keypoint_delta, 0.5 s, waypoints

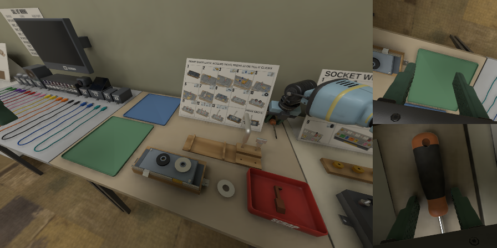R 444 405 497, 9 95 30, 95 1 -30, 46. L -315 115 163, 1 100 1, -96 0 28, 54. Base. Camera 420, 0 65 76, 100 0 0

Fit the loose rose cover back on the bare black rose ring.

R491438451500500500500500500 L500500500 B500500500
